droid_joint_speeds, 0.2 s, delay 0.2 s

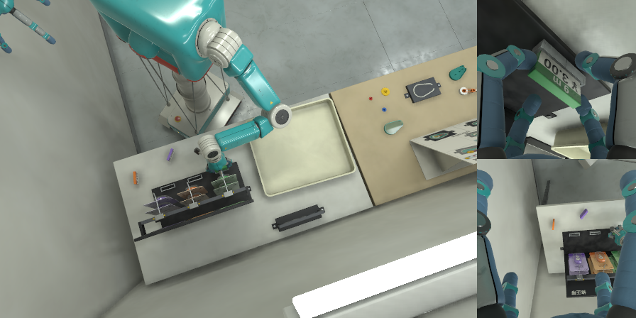R joints 145 40 -85 64 141 -115 -25, 333 -69 620, 0 0 -100, 0 100 0, 126, tips 0 -73 123, 72 0 123, 0 72 123, -72 0 123. L joints 2 54 -12 123 36 -102 82, 341 443 43, 15 26 -96, -61 -74 -29, 49, tips 0 31 123, 32 0 123, 0 -31 123, -33 0 123. Torso joints 459. Base. Camera 413 576 1201, -13 -8 -99, -53 85 0

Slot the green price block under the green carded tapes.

[0.00, 0.00, 0.00, 0.00, 0.00, 0.00, 0.00, 0.00, 0.000, 0.000, 0.000, 0.000, 0.000, 0.000, 0.000, 0.000, 0.000, 0.000, 0.000, 0.000, 0.00, 0.00, 0.00, 0.00, 0.00, 0.00, 0.00, 0.61, 0.000, 0.000, 0.000, 0.000, 0.000, 0.000, 0.000, 0.000, 0.000, 0.004, 0.000, -0.005, 0.000, 0.000, 0.000, 0.00]
